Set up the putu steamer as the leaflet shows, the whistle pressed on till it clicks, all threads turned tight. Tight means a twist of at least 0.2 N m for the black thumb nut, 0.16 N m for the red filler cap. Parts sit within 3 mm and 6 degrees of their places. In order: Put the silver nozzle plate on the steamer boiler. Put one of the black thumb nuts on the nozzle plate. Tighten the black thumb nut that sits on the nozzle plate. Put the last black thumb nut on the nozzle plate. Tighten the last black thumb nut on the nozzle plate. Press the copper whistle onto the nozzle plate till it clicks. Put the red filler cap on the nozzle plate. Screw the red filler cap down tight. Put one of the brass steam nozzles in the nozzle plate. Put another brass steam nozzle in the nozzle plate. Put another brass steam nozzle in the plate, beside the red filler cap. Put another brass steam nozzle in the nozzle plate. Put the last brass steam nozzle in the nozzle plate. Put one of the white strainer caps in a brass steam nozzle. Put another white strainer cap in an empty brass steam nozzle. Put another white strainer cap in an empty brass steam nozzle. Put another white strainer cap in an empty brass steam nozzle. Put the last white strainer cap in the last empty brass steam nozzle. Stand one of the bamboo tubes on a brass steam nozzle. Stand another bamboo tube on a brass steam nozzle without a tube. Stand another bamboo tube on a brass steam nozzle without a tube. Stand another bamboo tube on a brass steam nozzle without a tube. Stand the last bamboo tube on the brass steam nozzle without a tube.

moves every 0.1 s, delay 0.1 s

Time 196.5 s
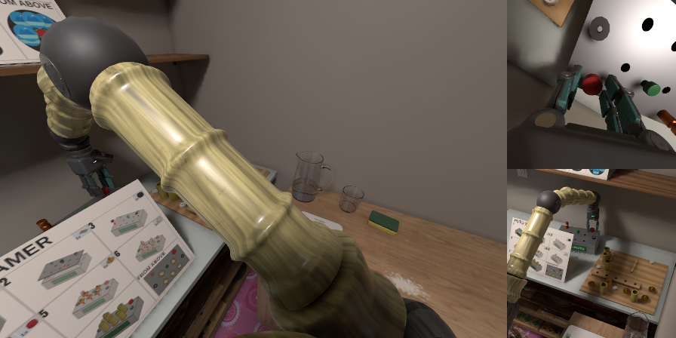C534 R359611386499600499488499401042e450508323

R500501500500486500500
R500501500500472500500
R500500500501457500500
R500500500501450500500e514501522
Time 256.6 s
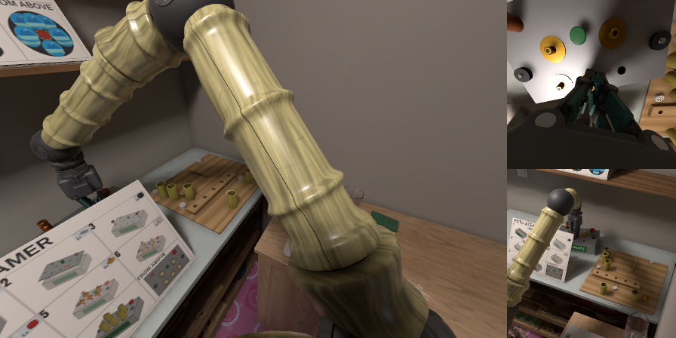C534 R379609355500600500574500567005e480491338

R500504499
R500504499
R500504500
R500505500
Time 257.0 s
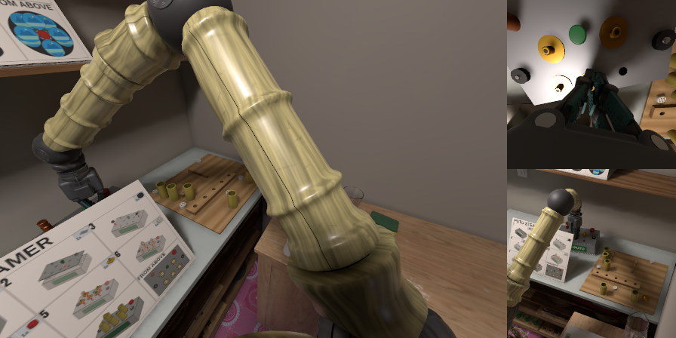C534 R379611355500600500574500567005e480491338

R500506500
R500506500
R500504500
R500504499
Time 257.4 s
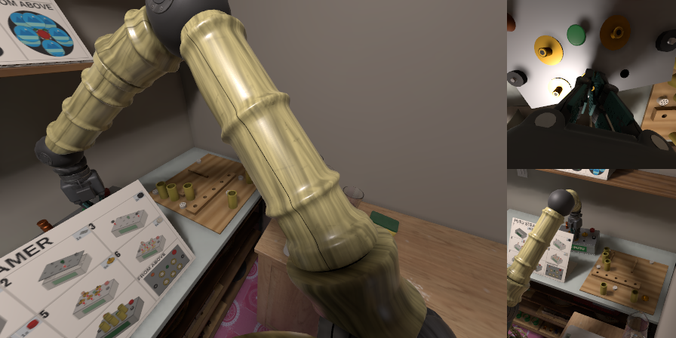C534 R379613355500600500574500567005e478492338

R500503499
R500500500
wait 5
R500500499500500500514
hold
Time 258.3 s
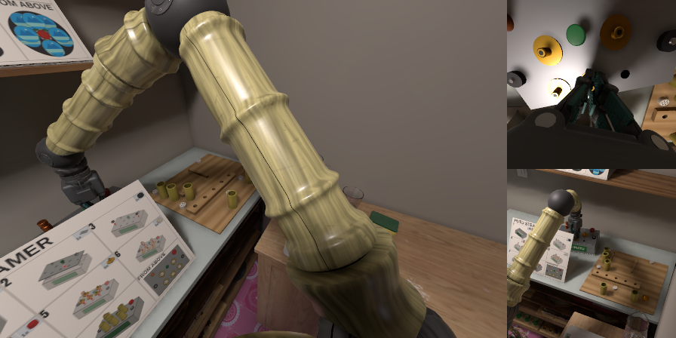C534 R379614355500600500574500567005e478493338

hold
hold
hold
hold
R500489500
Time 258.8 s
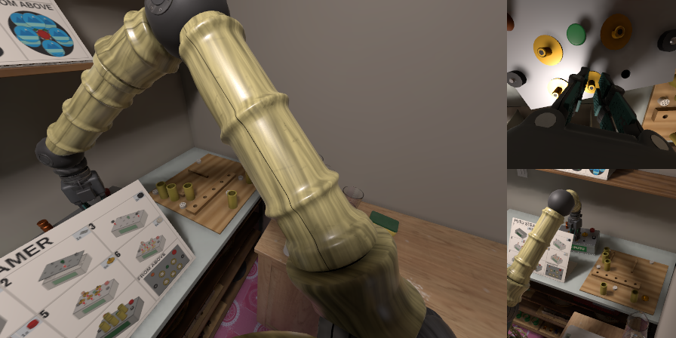C534 R379614355500600500574500567020e478492338

R501479501500500500506
R508476507
R516480514
R527490524
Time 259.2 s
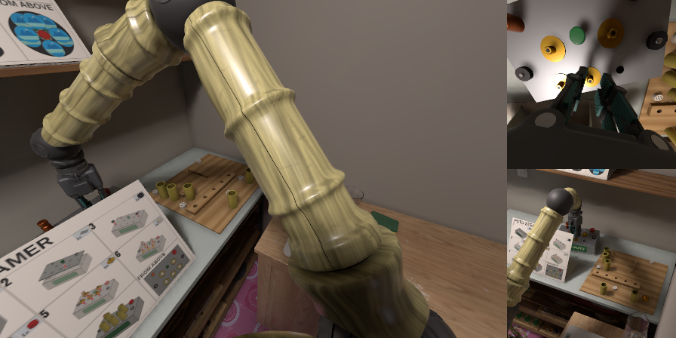C534 R381606358500600500574500567026e484488338

R536498531500501500500e530496517
R540502534500502499500e532498519
R540502536500502499500
R539502535500502500500
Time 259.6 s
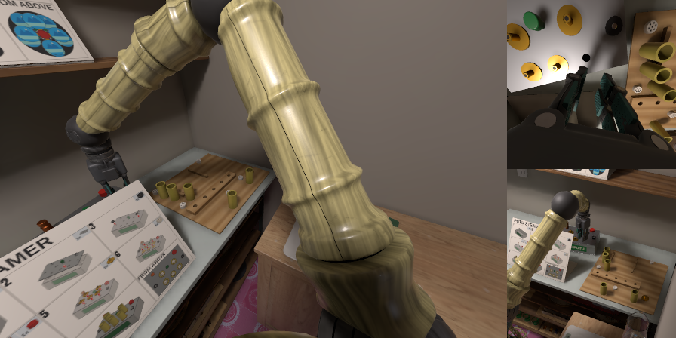C534 R394604369500600500575500566026e494487344

R539501534500502500500
R540501534500502499500e532500515
R540502534500502499500e531502515
R540503534e531502513
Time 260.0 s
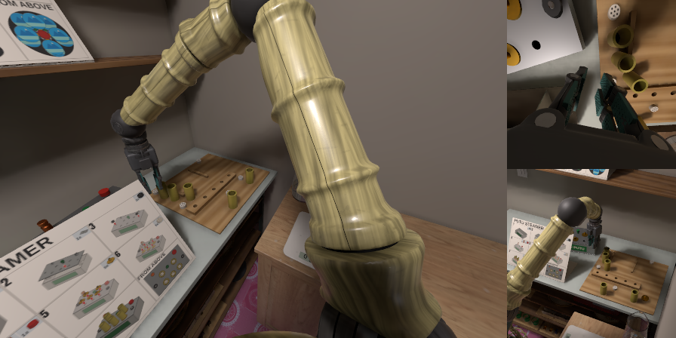C534 R414605386500600500578500563026e512487352

R540502533501502500500e531502511
R540501532501502500500e531502510
R541501532500502499500e531503510
R542502532500502499500e530504509
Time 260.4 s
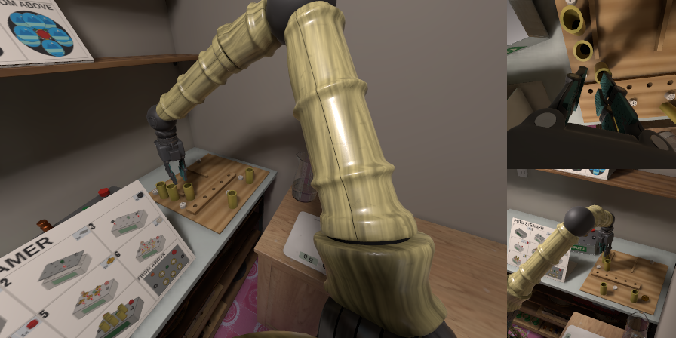C534 R430606399499600500579501561026e523488356

R542502531500502500500e530504508
R542501530500502500500e531504508
R543501530501502499500e531505507
R543502530501502499500
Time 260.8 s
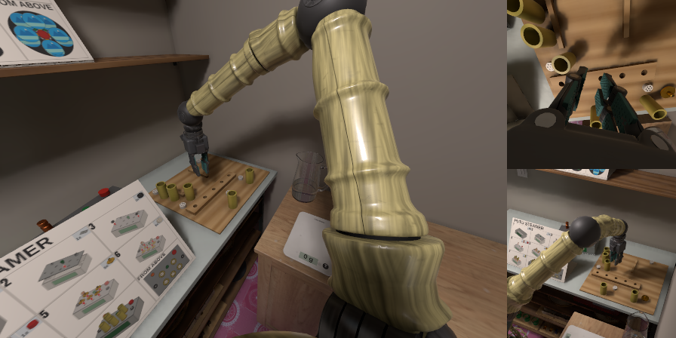C534 R449607413499600499581501559026e537490361

R543502530500502500500
R543501530500502500500
R542502530501502499500e528509505
R542502530501502499500
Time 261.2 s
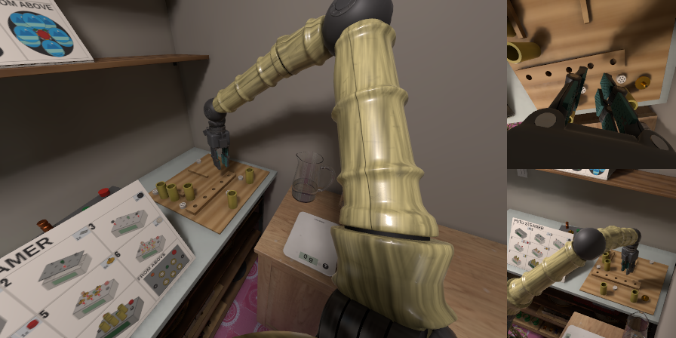C534 R470609428499600499583501556026e554494364

R542501530
R543502529500502499500
R540504527e523512506
R531510522
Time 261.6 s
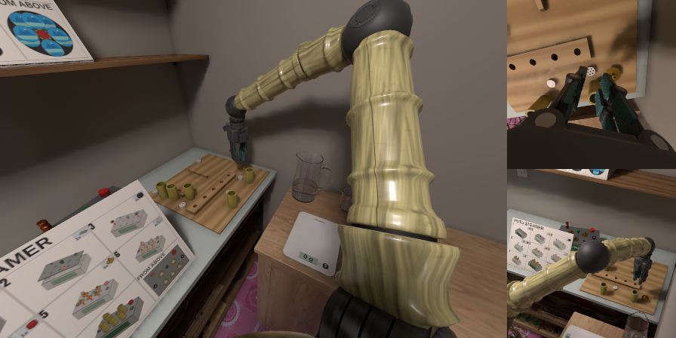C534 R489610442500600499584500554026e565499366

R522515515501501500500
R510511506
hold
R499498499
